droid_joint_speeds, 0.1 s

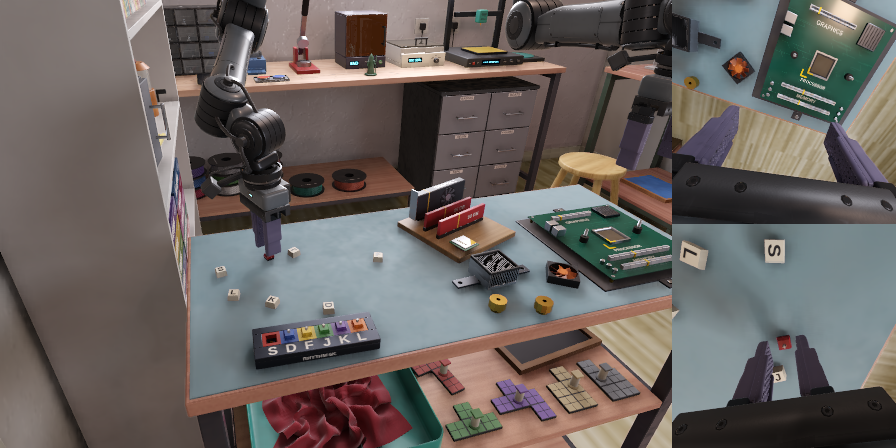R joints -24 15 23 93 -56 -63 -64, 232 -413 34, 0 0 -100, -98 -20 0, 27. L joints 18 -4 -12 85 1 -103 12, 524 139 217, 0 0 -100, 0 100 0, 94. Torso joints 701. Base. Camera 908 -599 472, -78 38 -50, 43 90 0

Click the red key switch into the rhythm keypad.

[0.00, 0.01, -0.12, -0.23, 0.47, 0.13, -0.39, 0.71, -0.01, 0.00, 0.00, -0.01, 0.00, 0.02, 0.00, 0.00, 0.007, 0.000, 0.000, 0.00]
